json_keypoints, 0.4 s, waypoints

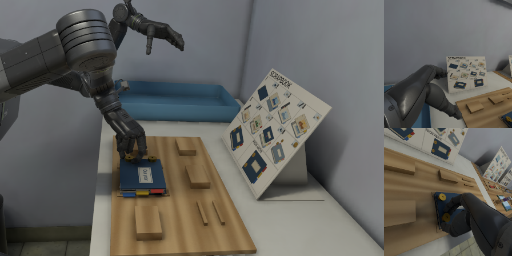R 432 -79 46, -1 1 -100, 81 -59 -1, 26, tips 14 26 124, 24 68 125, 6 67 125, -10 43 56, -22 41 51. L 548 282 292, 21 -73 -65, -96 -3 -28, 96, tips 15 12 123, 21 -106 124, 4 -106 125, -13 -107 122, -28 -104 102. Base. Camera 405 -1064 521, 18 92 -36, 98 -16 10
{"right": {"points": [433.4, -80.0, 166.2, 413.3, -65.6, 46.5, 450.7, -92.6, 45.9], "thumb": [13.7, 26.0, 124.3], "index": [23.7, 67.7, 125.1], "middle": [5.7, 66.6, 125.1], "ring": [-10.0, 42.7, 56.5], "little": [-21.9, 41.5, 51.5]}, "left": {"points": [522.2, 369.1, 370.4, 492.1, 280.3, 275.7, 603.5, 283.8, 308.0], "thumb": [15.0, 12.0, 123.1], "index": [21.1, -105.7, 124.2], "middle": [4.0, -106.2, 125.3], "ring": [-12.6, -106.9, 121.5], "little": [-28.1, -104.4, 102.2]}, "base": [0.0, 0.0, 0.000]}

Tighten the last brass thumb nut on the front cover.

{"right": {"points": [432.4, -80.2, 166.6, 406.2, -87.7, 46.8, 456.6, -72.9, 46.4], "thumb": [13.9, 22.3, 124.3], "index": [23.7, 70.1, 125.1], "middle": [6.7, 70.5, 125.1], "ring": [-9.9, 39.4, 63.2], "little": [-21.8, 40.0, 57.1]}, "left": {"points": [521.9, 369.3, 370.4, 491.9, 280.5, 275.7, 603.2, 284.1, 308.0], "thumb": [15.0, 11.9, 123.1]}, "base": [0.1, 0.0, 0.000]}
